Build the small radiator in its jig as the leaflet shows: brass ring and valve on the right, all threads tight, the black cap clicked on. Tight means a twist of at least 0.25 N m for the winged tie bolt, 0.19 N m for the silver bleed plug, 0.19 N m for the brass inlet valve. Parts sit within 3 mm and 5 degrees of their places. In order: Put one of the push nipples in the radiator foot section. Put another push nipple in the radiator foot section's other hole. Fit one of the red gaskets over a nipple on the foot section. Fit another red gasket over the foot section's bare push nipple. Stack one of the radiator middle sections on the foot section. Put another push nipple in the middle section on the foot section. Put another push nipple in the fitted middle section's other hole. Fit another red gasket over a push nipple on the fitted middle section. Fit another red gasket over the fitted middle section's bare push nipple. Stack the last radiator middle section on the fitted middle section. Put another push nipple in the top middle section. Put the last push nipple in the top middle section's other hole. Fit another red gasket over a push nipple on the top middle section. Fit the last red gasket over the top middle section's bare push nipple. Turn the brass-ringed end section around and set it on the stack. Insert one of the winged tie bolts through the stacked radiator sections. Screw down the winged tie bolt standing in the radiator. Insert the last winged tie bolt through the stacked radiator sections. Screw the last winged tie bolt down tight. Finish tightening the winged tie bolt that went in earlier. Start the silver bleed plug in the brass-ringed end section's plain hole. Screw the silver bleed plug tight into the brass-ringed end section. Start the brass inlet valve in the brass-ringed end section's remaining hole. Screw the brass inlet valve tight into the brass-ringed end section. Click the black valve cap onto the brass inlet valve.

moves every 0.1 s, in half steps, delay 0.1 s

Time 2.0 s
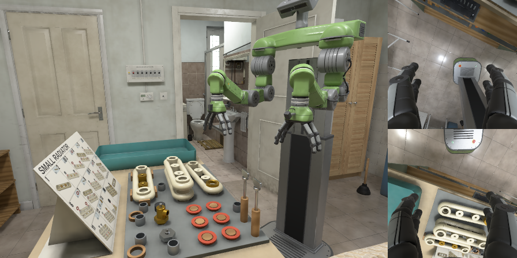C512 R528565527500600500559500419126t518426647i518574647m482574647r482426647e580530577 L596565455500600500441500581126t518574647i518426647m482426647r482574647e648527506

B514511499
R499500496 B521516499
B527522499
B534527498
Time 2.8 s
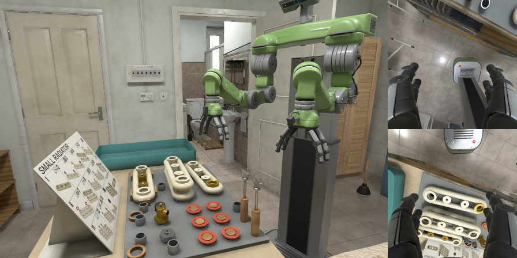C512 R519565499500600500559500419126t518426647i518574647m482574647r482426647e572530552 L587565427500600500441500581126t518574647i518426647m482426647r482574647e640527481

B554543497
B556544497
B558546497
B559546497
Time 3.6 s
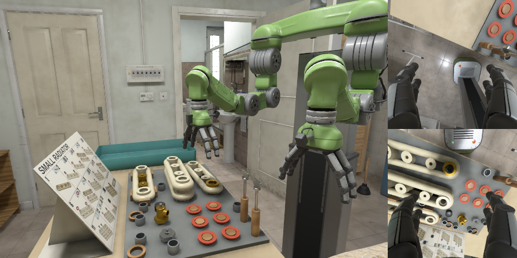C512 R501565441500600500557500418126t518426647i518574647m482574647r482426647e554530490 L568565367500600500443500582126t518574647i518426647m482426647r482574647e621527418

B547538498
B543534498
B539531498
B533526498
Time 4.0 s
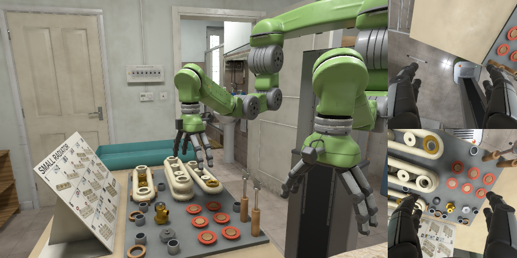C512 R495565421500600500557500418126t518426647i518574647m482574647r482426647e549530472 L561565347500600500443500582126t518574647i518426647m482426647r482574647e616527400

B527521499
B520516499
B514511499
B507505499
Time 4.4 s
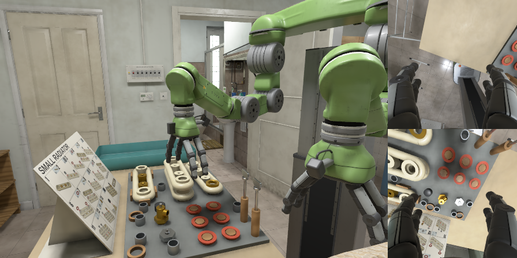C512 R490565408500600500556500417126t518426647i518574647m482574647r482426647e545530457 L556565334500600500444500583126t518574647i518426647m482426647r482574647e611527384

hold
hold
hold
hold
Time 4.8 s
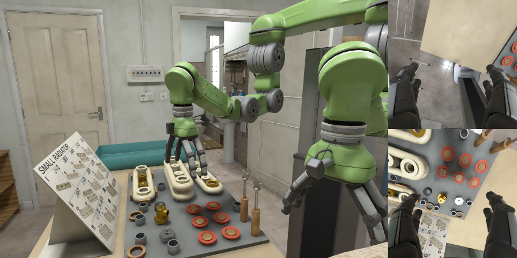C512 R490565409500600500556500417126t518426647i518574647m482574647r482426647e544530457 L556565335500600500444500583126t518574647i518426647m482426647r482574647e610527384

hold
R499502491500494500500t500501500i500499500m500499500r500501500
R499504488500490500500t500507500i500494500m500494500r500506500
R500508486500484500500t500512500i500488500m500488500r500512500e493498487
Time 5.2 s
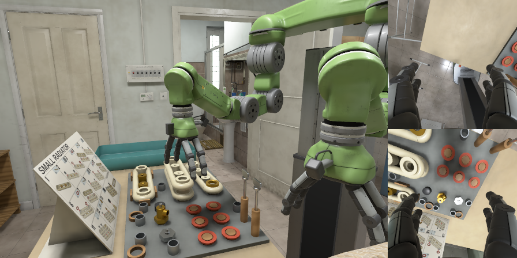C512 R490565407500600500559500419126t518427647i518573647m482573647r482427647e544530456 L556565334500600500444500583126t518574647i518426647m482426647r482574647e610527384

R498512484500480500500t500511500i500489500m500489500r500511500e493496487
R496516481498476501500t500509499i500490499m500490499r500510499e493496487
R497520478498472501500t500506500i500489500m500489500r500511500e495494489 Le499502498
R495522476500470500500t500505500i500489500m500489500r500511500e495494489 Le499504498
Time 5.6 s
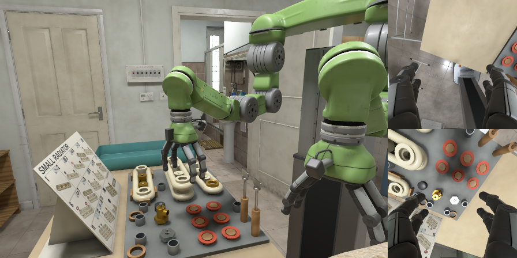C512 R489569403500600500570500429101t518441647i518558647m482558647r482442647e543529454 L556565334500600500444500583126t518574647i518426647m482426647r482574647e610527384

R497522478500470500500t500505500i500488500m500488500r500512500e492500486
R498522480498468501500t500507500i500489500m500489500r500511500e492508486
R498522480498468501500t500508500i500489500m500489500r500511500e493508487
R497520482498468501500t500508500i500488500m500488500r500512500e493502487
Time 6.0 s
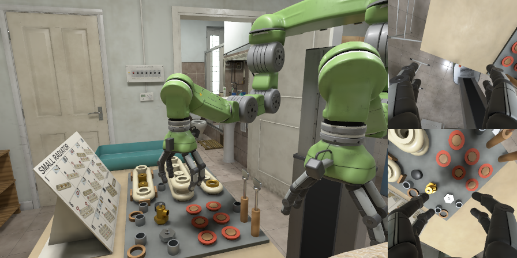C512 R488574398500600501586500449077t518450647i518543647m482543647r482457647e541529450 L556565334500600500444500583126t518574647i518426647m482426647r482574647e610528384

R497520482498470501500t500509500i500488500m500488500r500512500
R497520482498470501500t500509500i500488500m500488500r500512500
R497520482498468501500t500509500i500488500m500488500r500512500
R496520483500468500500t500512500i500494500m500494500r500506500
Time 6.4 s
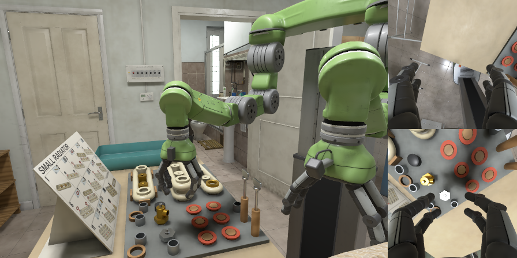C512 R487579393500600500595500470051t518461647i518529647m482529647r482471647e540530448 L556565334500600500444500583126t518574647i518426647m482426647r482574647e610528384

R497522482500468500500t500512500i500494500m500494500r500506500
R496520481498470501500t500512500i500497500m500497500r500503500
R497520482498470501500t500505498i500489497m500489497r500511497
R497520482498468501500t500502500i500499500m500499500r500501500
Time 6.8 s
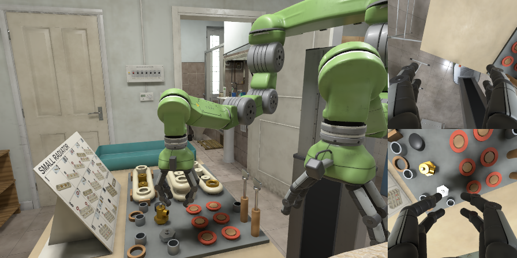C512 R486583390500600501599500489033t518475647i518523647m482523647r482477647e538530446 L556565334500600500444500583126t518574647i518426647m482426647r482574647e610528384

R496522481498468501500t500502500
R496522481498468501500
R496522481500468500500
R497522478500470500500
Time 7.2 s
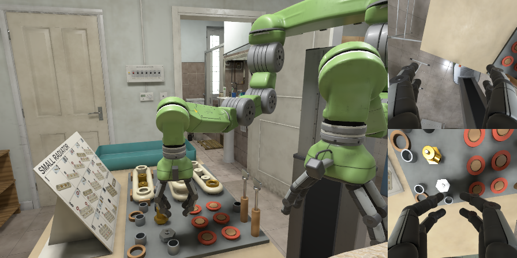C512 R485588385500600501599500515030t518477646i518522647m482522647r482478647e536530442 L556565334500600500444500583126t518574647i518426647m482426647r482574647e610528384

R497522478498472501500
R498520480498476501500
R497518482498480501500
R497512485498484501500
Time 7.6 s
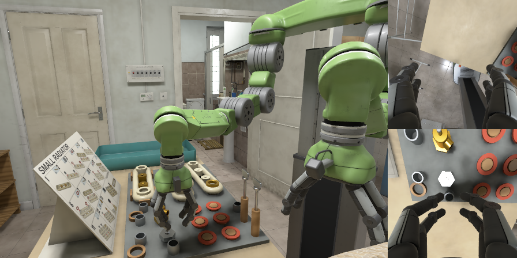C512 R484592380500600501595500531030t518477646i518523647m482522647r482478647e535530439 L556565334500600500444500583126t518574647i518426647m482426647r482574647e610528384

R496508488498488501500
hold
hold
hold
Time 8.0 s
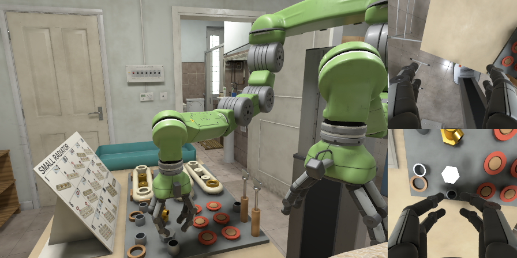C512 R483594378500600500593500538030t518477646i518523647m482523647r482478647e534529437 L556565334500600500444500583126t518574647i518426647m482426647r482574647e610528384

hold
hold
R502498503
R503498505
hold
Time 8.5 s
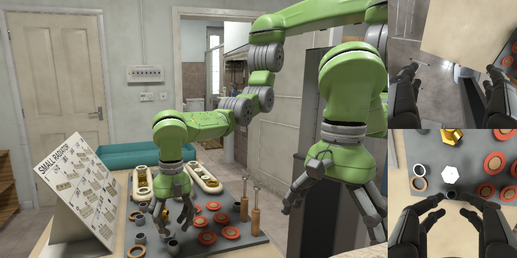C512 R483594378500600500593500538030t518477646i518523647m482523647r482478647e534529437 L556565334500600500444500583126t518574647i518426647m482426647r482574647e610528384

hold
hold
R498530501
R497560502
R497568502
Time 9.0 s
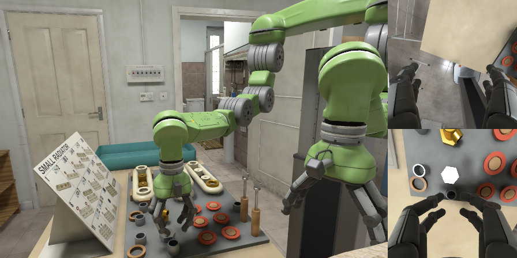C512 R483596378500600500593500538030t518477646i518523647m482523647r482477647e534530437 L556565334500600500444500583126t518574647i518426647m482426647r482574647e610528384

R498554501499500498500t500502500i500497500m500497500r500503500
R500532503t500508500i500491500m500491500r500509500
R501512504t500511500i500489500m500489500r500511500
Rt500503499i500495498m500495498r500505498
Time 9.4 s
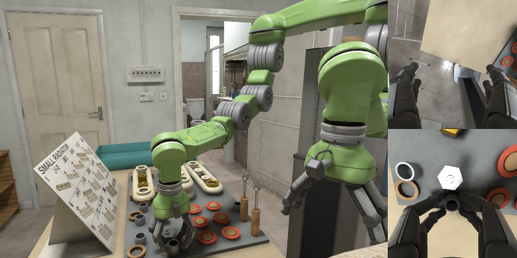C512 R483608378501600500593499538020t518482646i518518647m482518647r482482647e532533436 L556565334500600500444500583126t518574647i518426647m482426647r482574647e610528384

Rt500501500i500498499m500498499r500502499
Ri500499500m500499500r500501500
Rt500505500i500494499m500493499r500507499
Rt500504499m500494498
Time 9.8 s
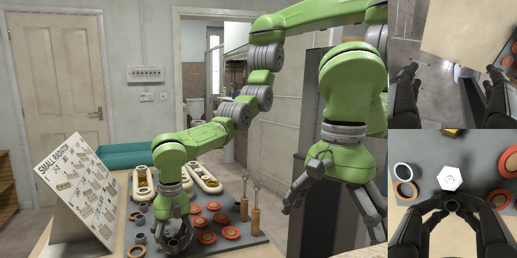C512 R483608378501600500593499538013t518485646i518514646m482514646r482486646e533533436 L556565334500600500444500583126t518574647i518426647m482426647r482574647e610528384

Rt500504499
R501494502t500504498i500494498m500494498r500505498
R501470504i500493498r500505498
R499442508
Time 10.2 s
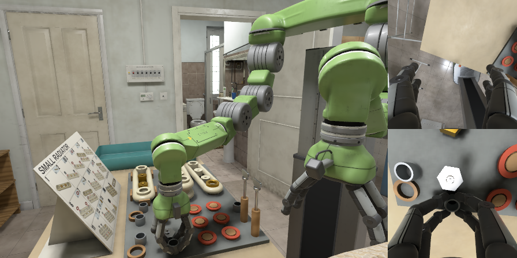C512 R483608378501600500593499538009t519487646i518512646m482511646r482489646e533533436 L556565334500600500444500583126t518574647i518426647m482426647r482574647e610528384

R490416524m500494498r500506498
R481404546t500504498i500493497m500493497r500507497
R468414572t500505498i500492496m500493497r500508496
R457438595
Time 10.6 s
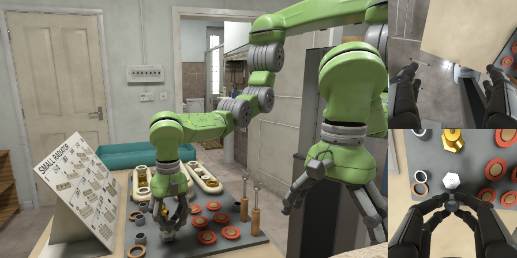C512 R480590384500600499593500538007t519488645i518510646m482510645r482489646e533529442 L556565334500600500444500583126t518574647i518426647m482426647r482574647e610528384

R449464608i500493497r500508497
R447482612
R447498614
R447508614
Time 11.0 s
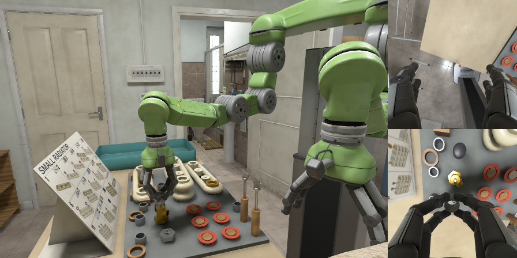C512 R470584403500600499593500538006t519489645i518510645m482510645r482489646e532528450 L556565334500600500444500583126t518574647i518426647m482426647r482574647e610528384

R448516613
R449522610
R450530609
R451534607e477504536
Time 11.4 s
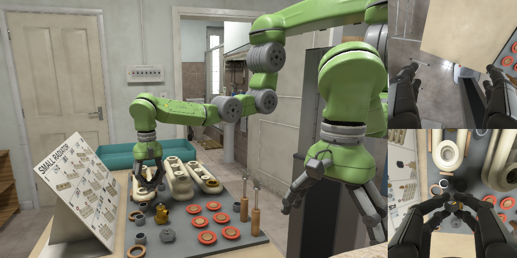C512 R458588429501600499593499538006t519489645i518510645m482510645r482489646e527530462 L556565334500600500444500583126t518574647i518426647m482426647r482574647e610528384

R459532591e478502531
R468526569e482502523
R485514538e489502513
R497504512
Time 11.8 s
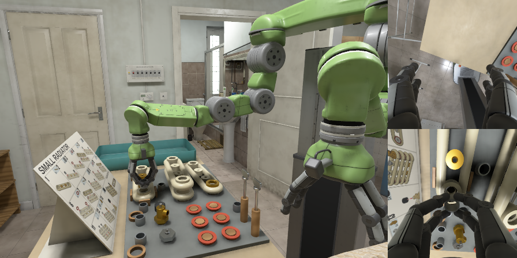C512 R450594445501600500593499538006t519489645i518510645m482510645r482489646e524531467 L556565334500600500444500583126t518574647i518426647m482426647r482574647e610528384

hold
hold
R503496500
hold
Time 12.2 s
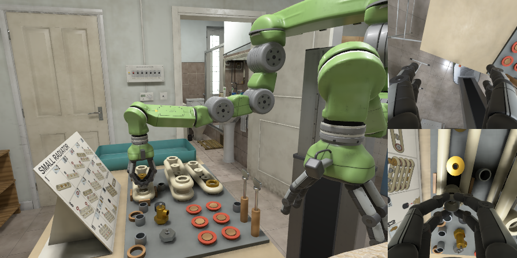C512 R449595446501600500593499538006t519489645i518510645m482510645r482489646e523531467 L556565334500600500444500583126t518574647i518426647m482426647r482574647e610528384

hold
hold
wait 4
R503498498
hold
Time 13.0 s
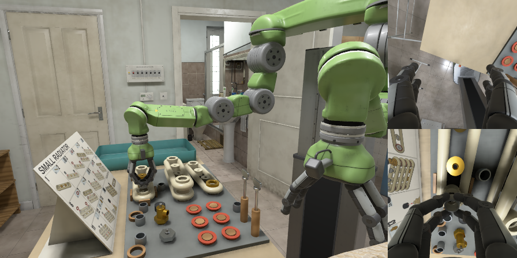C512 R449595447501600500593499538006t519489645i518510645m482510645r482489646e523531467 L556565334500600500444500583126t518574647i518426647m482426647r482574647e610528384

hold
hold
R502508499
R502520499500500503500
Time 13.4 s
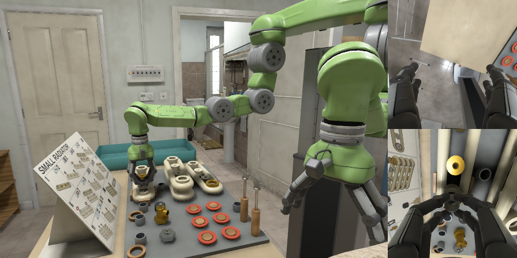C512 R449595446501600500593499538006t519489645i518510645m482510645r482489646e523531467 L556565334500600500444500583126t518574647i518426647m482426647r482574647e610528384

R503526498
R503522500
R501510502
R503502500
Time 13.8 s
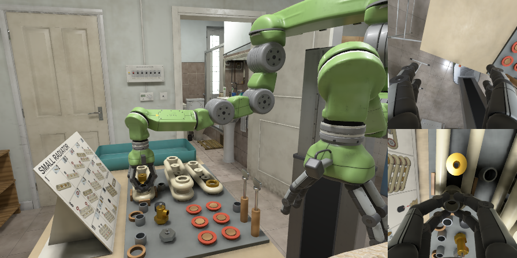C512 R449600446500600500593500538006t519489645i518510645m482510645r482489646e524533467 L556565334500600500444500583126t518574647i518426647m482426647r482574647e610528384

hold
hold
R503500500
Rt499500500i500498499m500498499r500503498
Rt499493501i500506501m500507501r500494500
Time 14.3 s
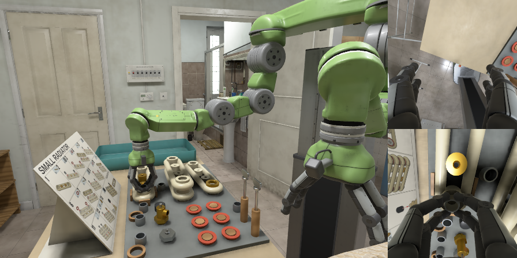C512 R449600446500600500593500538006t519488645i518510645m482510645r482489646e524533467 L556565334500600500444500583126t518574647i518426647m482426647r482574647e610528384

Rt499489501i500512501m500512501r500489501
Rt500490501i500513501m500513501r500488501
hold
Ri500504500m500504500r500497500
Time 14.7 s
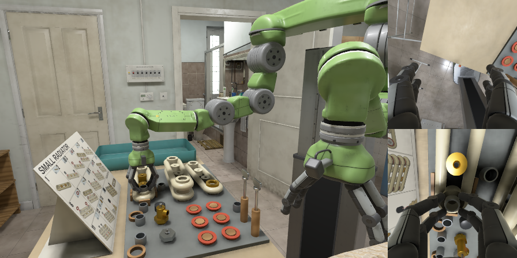C512 R449600446500600500593500538029t519477647i518522646m482522646r482478647e524533467 L556565334500600500444500583126t518574647i518426647m482426647r482574647e610528384

Rm500501500
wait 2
R502474496500502500500
R504448485500506500500
R510440449500512500500
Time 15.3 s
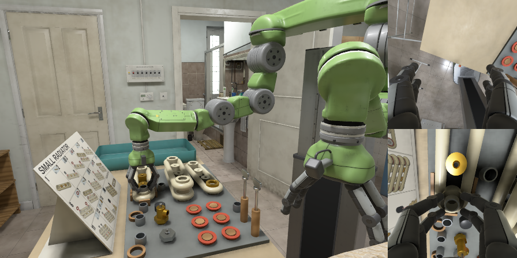C512 R449599446500600500593500537031t519477647i518523646m482523646r482477646e524533467 L556565334500600500444500583126t518574647i518426647m482426647r482574647e610528384

R518452408500520500500
R521468382502526499500
R522484373500530500500
R524498372500532500500
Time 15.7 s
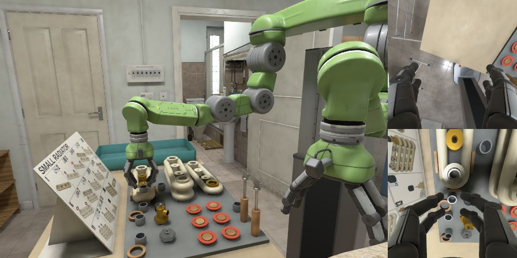C512 R452589429500600500597500525031t519477647i518523646m482523646r482477646e523529460 L556565334500600500444500583126t518574647i518426647m482426647r482574647e610528384

R522506373498532501500
R522516376497528500500
R521526382497526500500
R519534400498520501500
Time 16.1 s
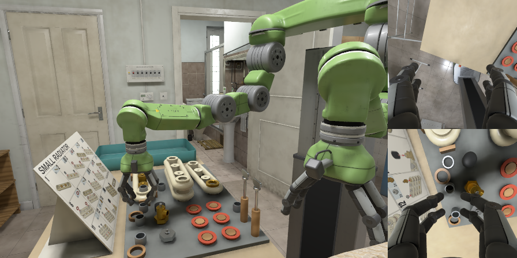C512 R457591399500600501600500501031t519477647i518523646m482523646r482477646e519526442 L556565334500600500444500583126t518574647i518426647m482426647r482574647e610528384

R516536427498514501500
R509524461
hold
R501500504
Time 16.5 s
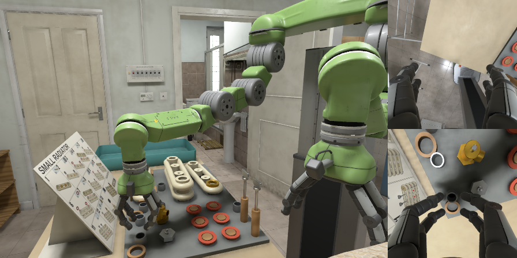C512 R459597386501600501600500492031t519477647i518523646m482523646r482477646e518523435 L556565334500600500444500583126t518574647i518426647m482426647r482574647e610528384

hold
R501500504
hold
R501512502
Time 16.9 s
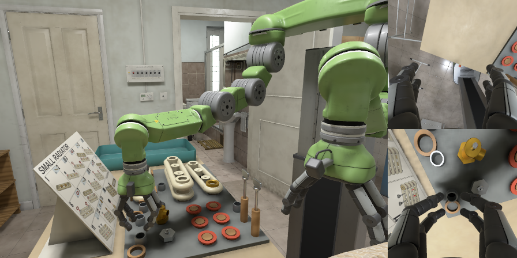C512 R459597386500600500600500492031t519477647i518523646m482523646r482477646e518524436 L556565334500600500444500583126t518574647i518426647m482426647r482574647e610528384

R501536502
R501550504
R501546504
R502530503t500506500i500495500m500495500r500505500
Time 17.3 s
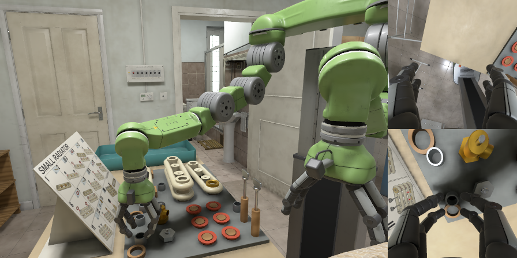C512 R459604386500600501600500492031t519477647i518523646m482523646r482477646e517525435 L556565334500600500444500583126t518574647i518426647m482426647r482574647e610528384

R502514503t500511500i500489500m500489500r500511500
Rt500511500i500489500m500489500r500511500
Rt500503499i500496499m500496499r500504499
Rt500505498i500492497m500491497r500508497
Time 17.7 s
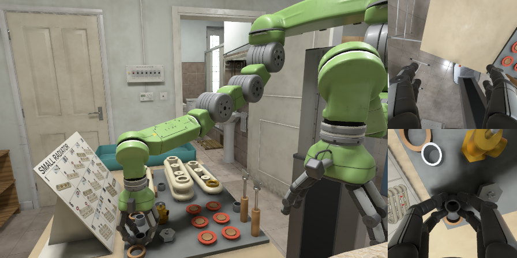C512 R459608386500600500600500492011t519487647i518514647m482516647r482486647e516525434 L556565334500600500444500583126t518574647i518426647m482426647r482574647e610528384

hold
Rt500503499i500496499m500494498r500505498
Ri500497499m500493497r500505498
Rt500502499i500496498m500492497r500506497
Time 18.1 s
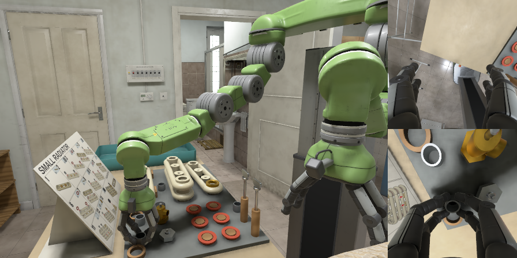C512 R459608387500600500600500492007t519489645i518512645m482515646r482487646e516525435 L556565334500600500444500583126t518574647i518426647m482426647r482574647e610528384

R502482503t500503498i500494497m500491496r500508497
R500458507i500494498
R497438530t499501499i500497499m500494498r500505498
R491430563t499502500i500496499m500493498r500507498
